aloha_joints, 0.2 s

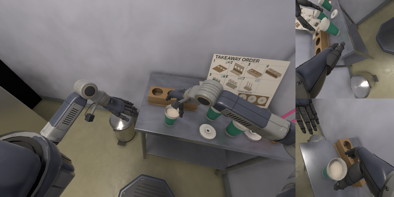R joints 37 73 -87 105 56 -65 31, 484 -40 160, 0 0 -100, 79 61 0, 96, tips 15 -12 123, 21 106 124, 4 106 125, -13 107 121, -28 105 102. L joints 76 47 -77 109 67 -90 -56, 405 251 101, 11 22 -97, -25 95 19, 29, tips 56 -104 74, 27 -143 97, 5 -153 101, -18 -145 97, -40 -123 85. Torso joints 591. Base. Camera 109 17 648, 63 14 -77, 21 -98 0
[1.326, 0.814, -1.348, 1.901, 1.167, -1.567, -0.976, 0.31, 0.056, -0.104, 0.074, 0.027, -0.143, 0.097, 0.005, -0.153, 0.101, -0.018, -0.145, 0.097, -0.040, -0.123, 0.085, 0.651, 1.281, -1.511, 1.824, 0.982, -1.132, 0.541, 1.00, 0.015, -0.012, 0.123, 0.021, 0.106, 0.124, 0.004, 0.106, 0.125, -0.013, 0.107, 0.121, -0.028, 0.105, 0.102, 0.591, 0.000, 0.000, 0.000]

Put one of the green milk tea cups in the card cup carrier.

[1.326, 0.815, -1.348, 1.901, 1.167, -1.567, -0.975, 0.31, 0.056, -0.104, 0.074, 0.027, -0.143, 0.098, 0.005, -0.153, 0.102, -0.017, -0.145, 0.097, -0.040, -0.123, 0.085, 0.649, 1.268, -1.522, 1.820, 0.966, -1.123, 0.542, 1.00, 0.015, -0.006, 0.124, 0.021, 0.101, 0.125, 0.004, 0.103, 0.125, -0.013, 0.103, 0.121, -0.028, 0.103, 0.103, 0.591, 0.000, 0.000, 0.000]
